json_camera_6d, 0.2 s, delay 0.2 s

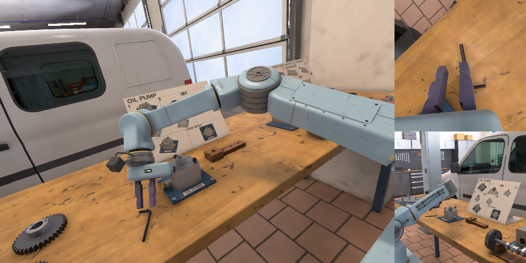R -130 169 427, 13 95 -30, -99 15 2, 19. Base. Camera 351, -16 -92 -35
{"arm": {"position": [-0.130, 0.169, 0.427], "rotation": [-0.066, -0.289, -0.955, -0.989, 0.147, 0.024], "gripper": 0.019}, "base": [0.000, 0.000, 0.000]}

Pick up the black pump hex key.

{"arm": {"position": [-0.135, 0.208, 0.429], "rotation": [-0.040, -0.252, -0.967, -0.987, 0.164, -0.002], "gripper": 0.019}, "base": [0.000, 0.000, 0.000]}
